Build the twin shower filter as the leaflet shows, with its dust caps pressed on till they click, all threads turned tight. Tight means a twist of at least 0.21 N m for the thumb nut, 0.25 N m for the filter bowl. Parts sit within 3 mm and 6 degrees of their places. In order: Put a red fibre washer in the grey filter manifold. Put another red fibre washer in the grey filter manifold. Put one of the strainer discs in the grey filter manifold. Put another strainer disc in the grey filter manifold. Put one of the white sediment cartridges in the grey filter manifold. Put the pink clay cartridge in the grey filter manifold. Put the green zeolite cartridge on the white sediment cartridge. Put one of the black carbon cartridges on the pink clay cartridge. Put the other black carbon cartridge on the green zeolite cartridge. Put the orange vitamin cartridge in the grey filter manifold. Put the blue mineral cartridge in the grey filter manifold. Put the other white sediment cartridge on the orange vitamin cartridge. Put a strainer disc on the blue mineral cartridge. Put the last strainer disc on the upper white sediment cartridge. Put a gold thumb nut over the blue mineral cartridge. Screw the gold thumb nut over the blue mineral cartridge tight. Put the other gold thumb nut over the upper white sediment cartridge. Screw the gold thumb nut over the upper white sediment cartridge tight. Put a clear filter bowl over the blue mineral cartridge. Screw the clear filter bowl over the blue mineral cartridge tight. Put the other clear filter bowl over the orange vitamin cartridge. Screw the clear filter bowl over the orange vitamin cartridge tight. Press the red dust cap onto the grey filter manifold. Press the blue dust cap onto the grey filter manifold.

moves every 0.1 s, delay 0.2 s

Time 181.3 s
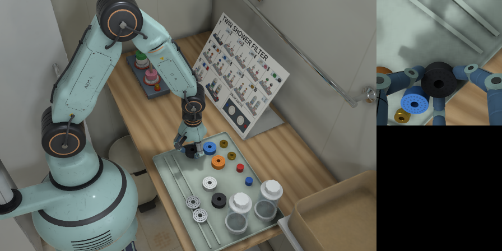C548 R503766465500600500452500587042t500470646i525514646m476514646e455629460

R483466540500507500500
R483465539500508500500
R484464538501509501500
R484465538501510501500
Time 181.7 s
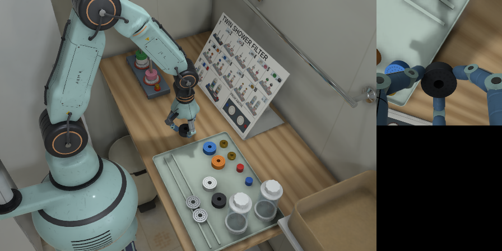C548 R497754478501600499458501591042t500470646i525515646m476514646e444625462

R483466540501510501500
R482468542500510501500
R482473544500510501500
R481478546501510500500
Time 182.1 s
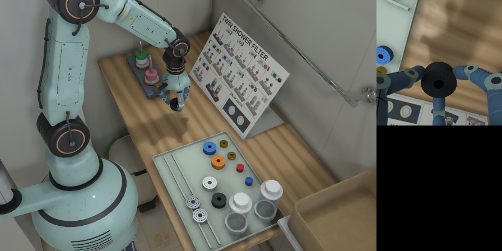C548 R490739495500600500472500596042t500470646i525515646m476514646e431621461

R480484548501510500500
R479490550501510501500
R479496551501509501500
R479500551501509501500
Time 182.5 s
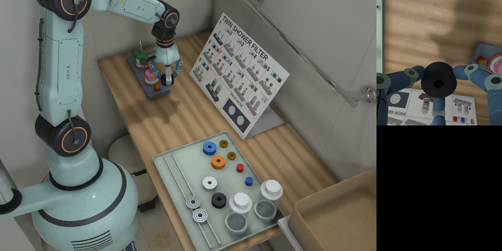C548 R481729515501600499487501599042t500470646i525515646m476514646e427621464

R479503552501509501500
R479504551501508501500
R481506546500506500500i486490494m515492494
R484506539501505500500
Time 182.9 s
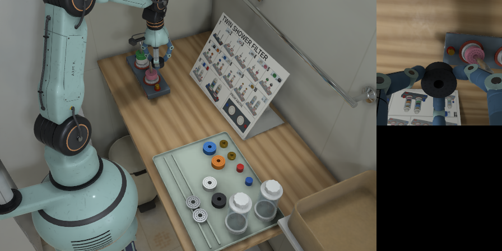C548 R472728537500600499501501600042t500470646i525515646m476514646e427626474

R489506529
R493505518
R497503508
R499501503
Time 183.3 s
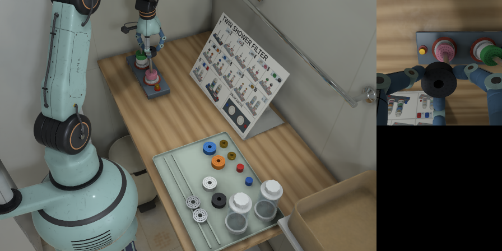C548 R464730555500600499508501600042t500470646i525514646m476514646e428632485

hold
hold
hold
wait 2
R501500499
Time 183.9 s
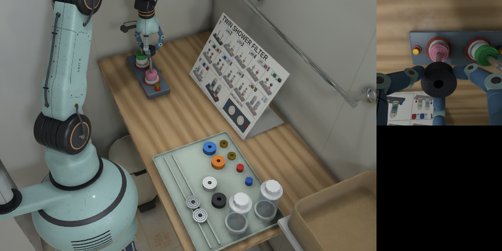C548 R463731557499600500508500600042t500470646i525514646m476514646e428632486

hold
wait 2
R499505500
R499510500
R500512500
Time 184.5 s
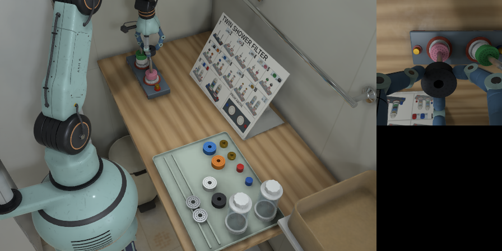C548 R463731556499600500508500600042t500470646i525514646m476514646e428632486

R500512500
R500518500
R500524500
R500527501i485491494
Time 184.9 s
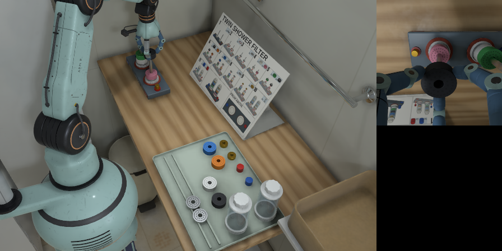C548 R463736556499600500508500600042t500470646i525514646m476514646e429634487

R500527500
R500526500
R499524500
R499518500
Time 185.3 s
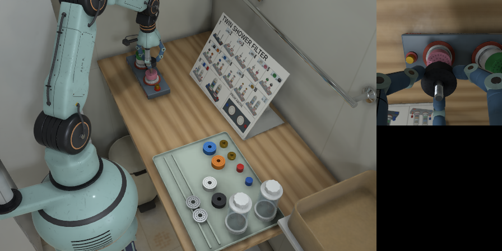C548 R463747556499600500508500600042t500470646i525514646m476514646e431637491

R500512500
R500506500
hold
hold
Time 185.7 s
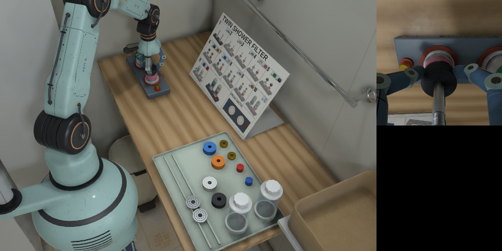C548 R463755556499600500508500600042t500470646i525514646m476514646e432640495

hold
Rt500506498i492496497m507496498
Rt500499500i499500500m501500500
Rt500498500i502501500m498501500
Rt500496500i504502500m497502500
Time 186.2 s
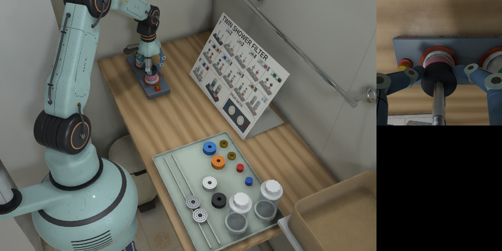C548 R463756556499600500508500600042t500470646i525515646m475514646e432640495

Rt500493500i506503500m493504500
Rt500493500i506504500m493504500
Rt500496500i504503500m495503500
hold
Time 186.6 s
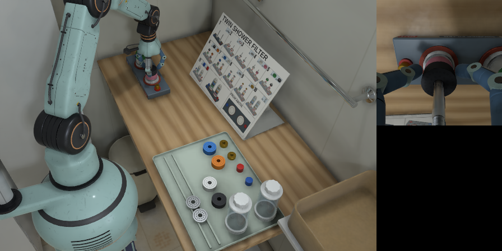C548 R463756556499600500508500600053t500464646i530517646m471517647e432640495

R500496500
R500487500
R500478500
R500471499
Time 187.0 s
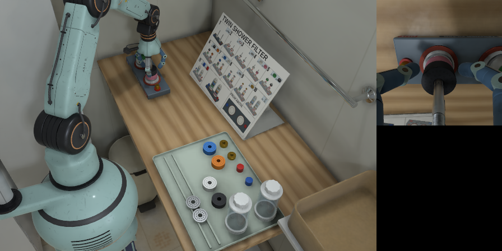C548 R463754556499600500508500600060t500462646i533519646m467519647e432640494

R501467499
R501466499
R503466493
R506467482
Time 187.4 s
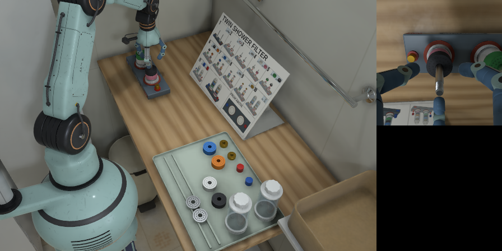C548 R463740556499600500508500600060t500462646i533519646m467519647e429634488

R510471469
R514480458
R517488452499499500500
R519496451
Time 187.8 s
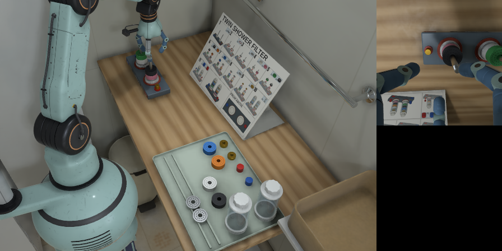C548 R467728546499600500508500600060t500462646i533519646m467519647e428629480

R520503451
R520508451
R521512451499499500500
R522516452
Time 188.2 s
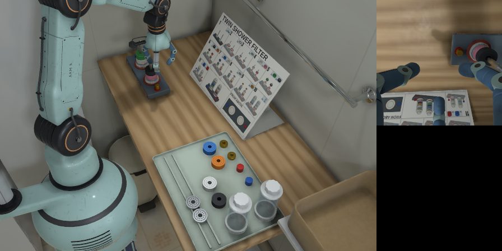C548 R476728522499600500507500600060t500462646i533519646m467519647e426622466

R522518453499499499500
R522518455
R522519454
R522519454499499500500
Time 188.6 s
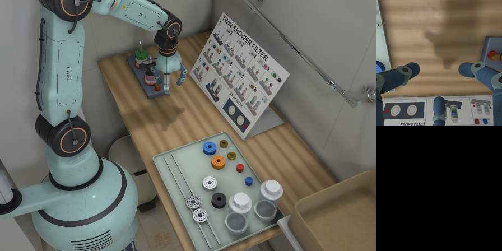C548 R485734504499600500506500600060t500462646i533519646m467519647e428621463

R522518455
R522518455500499499500
R522518453
R522517453499499499500
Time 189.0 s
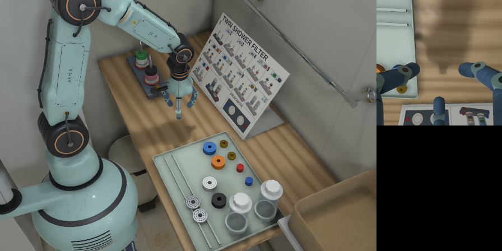C548 R495742485499600500505500600060t500462646i533519646m467519647e434621460

R522517453
R522517453
R522516453499499500500
R521515453
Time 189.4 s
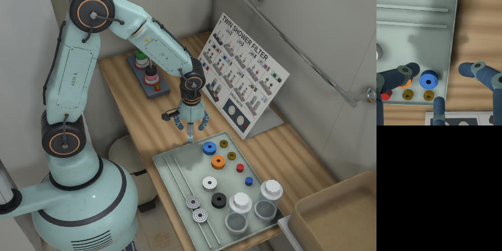C548 R504749464500600501503500600060t500462646i533519646m467519647e444623456

R521515452
R522515452499499499500
R521515451
R521514452
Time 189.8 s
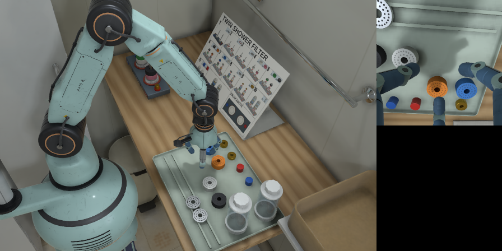C548 R514756444499600500502500600060t500462646i533519646m467519647e456627449

R520513455
R517512460
R513510468
R509508479
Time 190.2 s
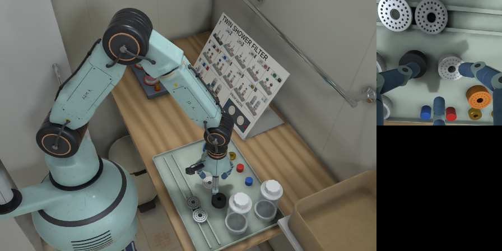C548 R522762424499600500501500600060t500462646i533519646m467519647e467632438

R505505488
R502502495
hold
hold
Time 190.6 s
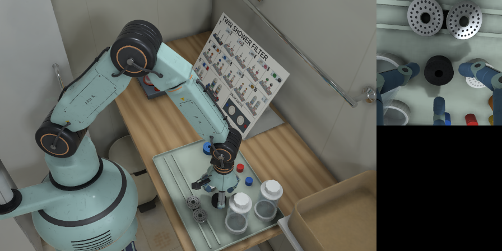C548 R526765415500600500501500600060t500462646i533519646m467519647e472636432

R500505501
R500509501
R500512500
R500512500
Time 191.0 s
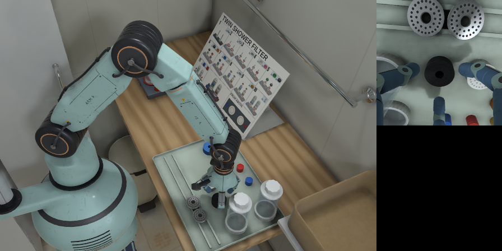C548 R526767415500600500502500600060t500462646i533519646m467519647e473637432

R500511500
R500509500
R500505500
hold
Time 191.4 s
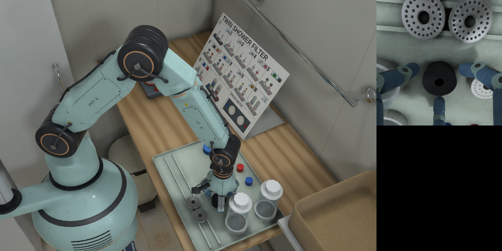C548 R526772415500600500502500600060t500462646i533519646m467519647e476640432

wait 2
Rt500504500i496498500m504498500
hold
Rt500504500i496498500m504498500
Rt500504500i496498500m504498500
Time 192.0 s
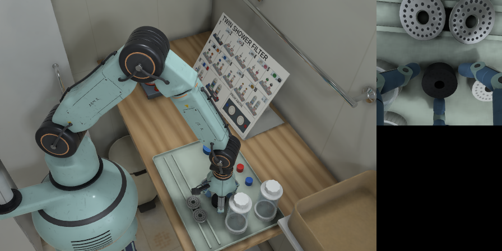C548 R526772415500600500502500600057t500464646i531519646m469518647e476640432

Rt500504500i497498500m504498500
Rt500504500i497498500m504498500
Rt500504500i497498500m504497500
Rt500504500i499499500m500499500
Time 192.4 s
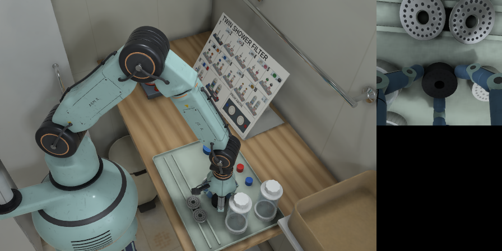C548 R526772415500600500502500600047t500469646i527516646m473516647e476640432

Rt500502500i497498499m504498499
Rt500506498i490494497m510494496
Rt500511496i484491494m517490493
Rt500512495i484490493
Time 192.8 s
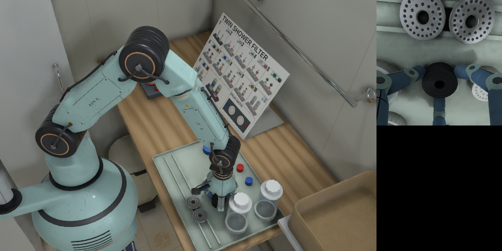C548 R526772415500600500502500600044t500470647i527516646m474515647e476640432

Rm516491493
Ri485491494m516492493
hold
hold
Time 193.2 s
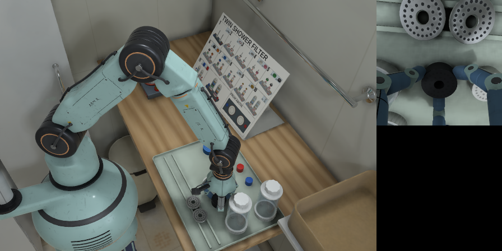C548 R526772415500600500502500600042t500471646i525515646m475514646e476640432

R500493500
R499487502
R496482509
R493479518
R489474528
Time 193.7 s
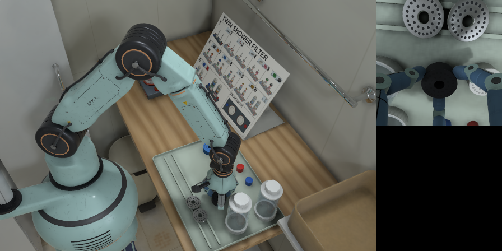C548 R526768416500600500502500600042t500471646i525515646m475514646e474638432

R485470535
R483469539
R482470541
R483472541
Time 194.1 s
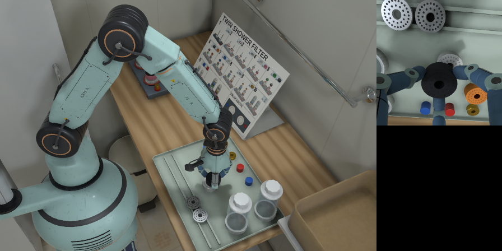C548 R520757429500600499502501600042t500471646i525515646m475514646e464631439

R482473543501501501500
R481475544
R481477545
R481479545
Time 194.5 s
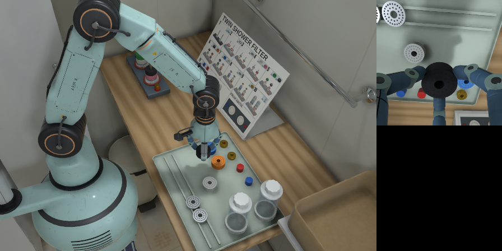C548 R512744447500600499502501600041t500471646i525514646m476514646e449624448

R481480546501501500500
R480482546
R480484547
R480486547500501501500
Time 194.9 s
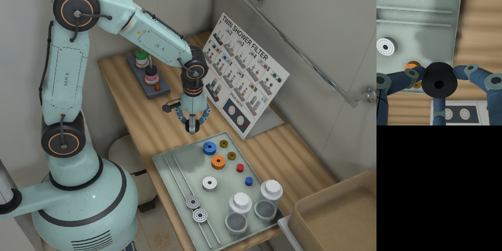C548 R503735467501600499503501600041t500471646i525514646m476514646e436620453

R481488548
R480489549
R479491549
R479493549501501501500
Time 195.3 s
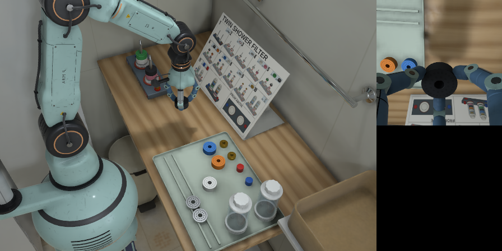C548 R493729490500600499504501600041t500471646i525514646m476514646e428619457

R479495550
R480497549
R480498549501501500500
R479498549
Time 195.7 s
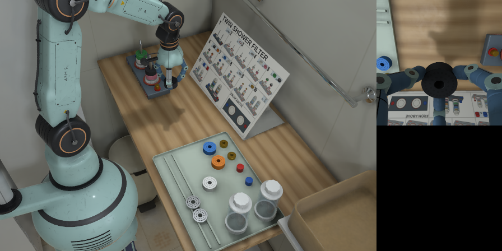C548 R484726508500600498505502600041t500471646i525514646m476514646e426620460

R479500549
R479501549
R479502551501501501500
R479502550
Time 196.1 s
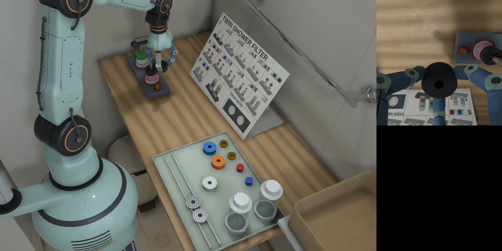C548 R475726529500600499506501600041t500471646i525514646m476514646e426623468

R479503549
R479504548
R479504549
R480505548501501500500
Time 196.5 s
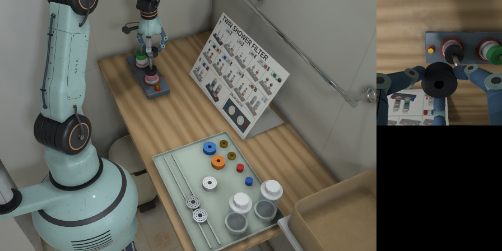C548 R465727551500600499507501600041t500471646i525514646m476514646e427628480

R479506548i484492493m515492494
R481506543
R485505536
R490504526
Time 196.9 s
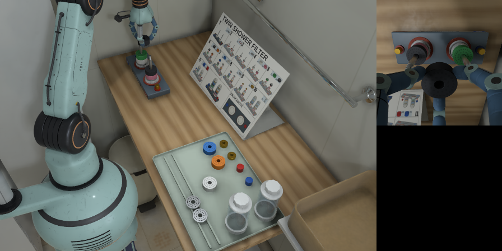C548 R456729571500600499508501600041t500471646i525515646m476514646e427638493

R493504516
R497503508
R499501502
hold
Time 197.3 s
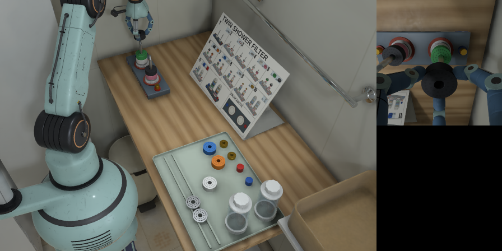C548 R451731582500600499508501600041t500471646i525515646m476514646e427646502

hold
R500505500
R500510500
R500512500
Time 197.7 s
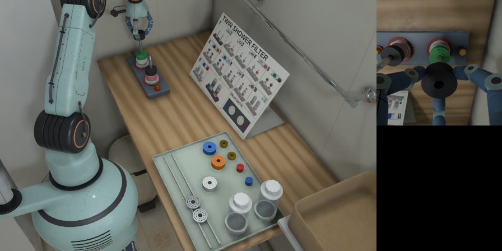C548 R451732582500600499508501600041t500471646i525515646m476514646e427646502

R500513500
R500518500
R500524500
R500527500
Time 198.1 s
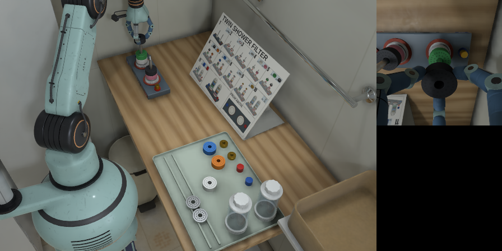C548 R451737582500600499508501600041t500471646i525515646m476514646e427647503

R500526500
R500520500
R500513500
R499506500
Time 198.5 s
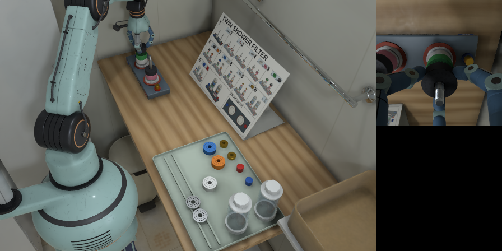C548 R451748582500600499508501600041t500471646i525515646m475514646e428650505

hold
R500500500
hold
Rt500508497i489493495m511494496
Rt500503499i496498499m504498499
Rt500499500i501501500m499501500
Rt500497500i503502500m497502500
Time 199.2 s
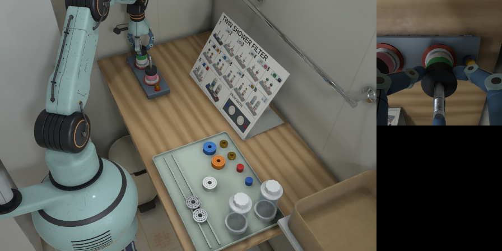C548 R451751582500600499508501600041t500471646i525515646m475514646e428652506

Rt500495500i504502500m496502500
Rt500492500i507503500m493504500
Ri505503500
Rm496502500
